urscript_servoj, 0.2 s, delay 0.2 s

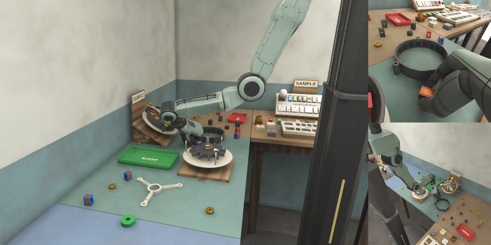R joints -7 15 62 -35 -106 167, 491 -107 20, 21 -40 -89, -88 -47 0, 10, tips 20 35 148, 21 77 150, 8 52 89, -13 48 80. Torso joints 795. Base. Camera 204 1029 512, 26 -91 -32, -96 -27 0
servoj([-0.1247, 0.2614, 1.0907, -0.6103, -1.8419, 2.9189])
rq_move(232)
set_thumb([0.020, 0.035, 0.148])
set_index([0.021, 0.077, 0.150])
set_middle([0.008, 0.052, 0.089])
set_ring([-0.013, 0.048, 0.080])
set_torso([0.795])
set_base([0.000, 0.000, 0.0000])

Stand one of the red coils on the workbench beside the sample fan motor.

rq_move(243)
set_thumb([0.020, 0.038, 0.148])
set_index([0.021, 0.073, 0.150])
set_middle([0.008, 0.052, 0.090])
set_ring([-0.013, 0.048, 0.079])
